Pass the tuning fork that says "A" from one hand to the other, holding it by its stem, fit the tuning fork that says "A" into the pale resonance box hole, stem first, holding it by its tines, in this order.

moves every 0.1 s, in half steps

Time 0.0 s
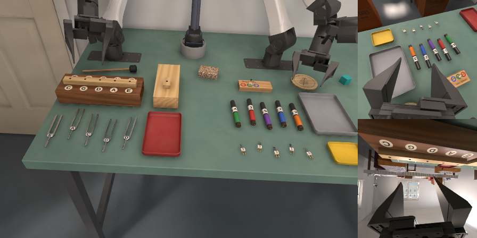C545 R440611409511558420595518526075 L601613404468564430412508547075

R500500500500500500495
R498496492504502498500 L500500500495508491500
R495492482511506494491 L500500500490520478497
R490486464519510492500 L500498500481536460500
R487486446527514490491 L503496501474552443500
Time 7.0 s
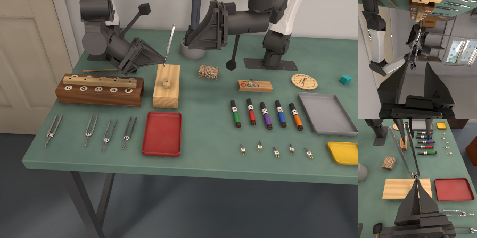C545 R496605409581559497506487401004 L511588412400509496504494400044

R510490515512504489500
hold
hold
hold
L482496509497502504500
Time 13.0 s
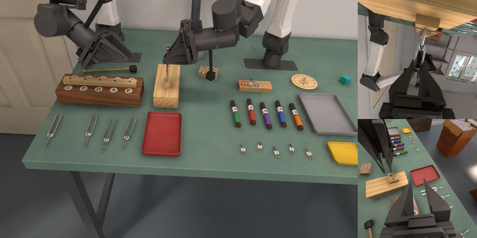C545 R474595393577554465470480407030 L494602413402521506494504400019

L504504503502500499500
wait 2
L503510501
L501514502504500498500
L502516499
L502520499
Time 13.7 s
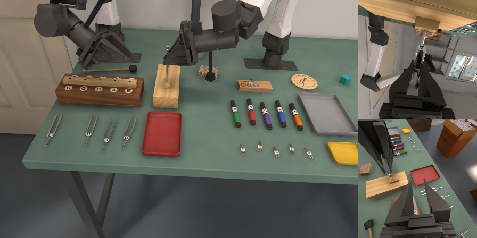C545 R474595393577554465470480407030 L494603413402521507494505400019

L502524504504500495500
L506530503507498492500
L509534504510498490500
L512546505513498486500
L511548508
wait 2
L505524504507498492500
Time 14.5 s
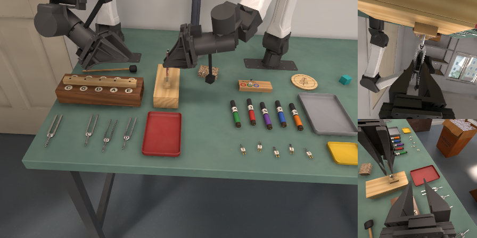C545 R474595393577554465470480407030 L494605413403521507494505400019

L501506502504500498525
L504502498502500499500
L501504502
hold
L504502500
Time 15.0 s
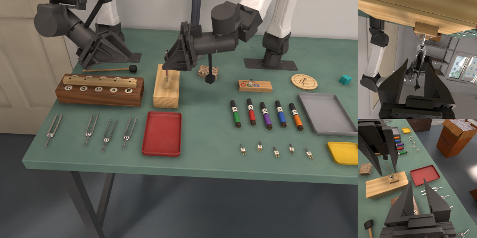C545 R474595393577554465470480407030 L494605413402521507494505400044

L523494497
L544482497502500499504
L567464494
L577450495
L573448497
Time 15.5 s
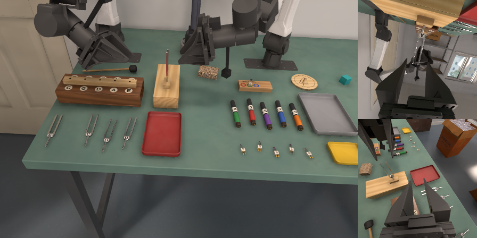C545 R474595393577554465470480407030 L507597412403521507494506400048

L563452498
L547462500
L531470499498500501503
L516482500
hold
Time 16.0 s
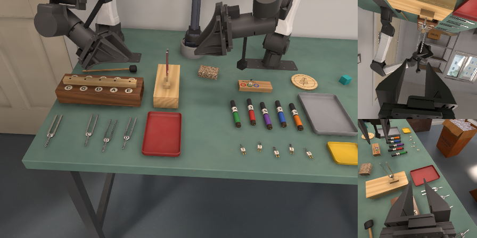C545 R474595393577554465470480407030 L516591412403522507494507400048

hold
hold
hold
hold
hold
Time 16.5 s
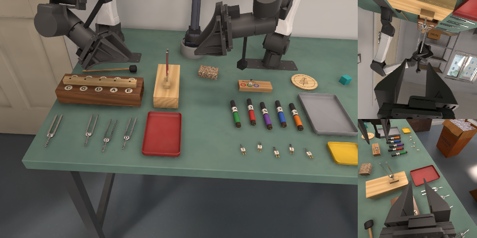C545 R474595393577554465470480407030 L516591412403522507494507400051

hold
hold
hold
hold
hold
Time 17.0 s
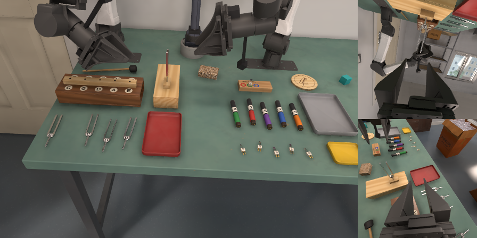C545 R474595393577554465470480407030 L516591412403522507494507400051

done
